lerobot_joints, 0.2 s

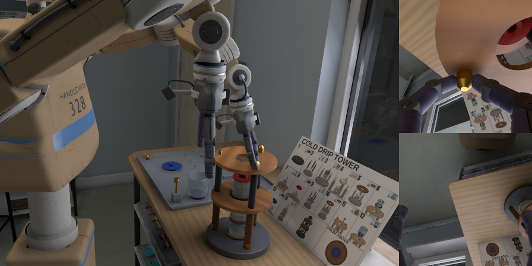R joints 125 22 -103 104 -83 31 80, 364 -186 410, 0 0 -100, 0 100 0, 126, tips 0 -74 146, 0 74 147. L joints 109 -8 -126 62 -51 19 59, 533 41 295, 29 -12 -95, 33 94 -2, 12, tips 0 14 145, 0 -15 146. Torso joints 663. Base. Camera 274 -857 687, 11 94 -33, 99 -10 5
{"right_j1.pos": 125.0, "right_j2.pos": 22.2, "right_j3.pos": -102.9, "right_j4.pos": 103.6, "right_j5.pos": -83.4, "right_j6.pos": 31.4, "right_j7.pos": 79.6, "right_grip.pos": 100, "right_thumb_x.pos": 0.0, "right_thumb_y.pos": -74.4, "right_thumb_z.pos": 146.1, "right_index_x.pos": 0.0, "right_index_y.pos": 73.7, "right_index_z.pos": 146.7, "left_j1.pos": 109.1, "left_j2.pos": -7.7, "left_j3.pos": -125.7, "left_j4.pos": 62.2, "left_j5.pos": -51.1, "left_j6.pos": 19.1, "left_j7.pos": 58.6, "left_grip.pos": 10, "left_thumb_x.pos": 0.0, "left_thumb_y.pos": 13.6, "left_thumb_z.pos": 144.7, "left_index_x.pos": 0.0, "left_index_y.pos": -15.4, "left_index_z.pos": 145.5, "t1.pos": 662.9, "forward.pos": 0.0, "left.pos": 0.0, "turn_left.pos": 0.0}

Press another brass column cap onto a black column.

{"right_j1.pos": 125.0, "right_j2.pos": 22.1, "right_j3.pos": -103.0, "right_j4.pos": 103.2, "right_j5.pos": -83.5, "right_j6.pos": 31.5, "right_j7.pos": 79.2, "right_grip.pos": 100, "right_thumb_x.pos": 0.0, "right_thumb_y.pos": -74.4, "right_thumb_z.pos": 146.1, "right_index_x.pos": 0.0, "right_index_y.pos": 73.6, "right_index_z.pos": 146.8, "left_j1.pos": 107.5, "left_j2.pos": -8.2, "left_j3.pos": -126.5, "left_j4.pos": 61.1, "left_j5.pos": -50.5, "left_j6.pos": 18.9, "left_j7.pos": 58.2, "left_grip.pos": 0, "left_thumb_x.pos": 0.0, "left_thumb_y.pos": -11.5, "left_thumb_z.pos": 131.5, "left_index_x.pos": 0.0, "left_index_y.pos": 21.5, "left_index_z.pos": 123.5, "t1.pos": 662.4, "forward.pos": 0.0, "left.pos": 0.0, "turn_left.pos": 0.0}
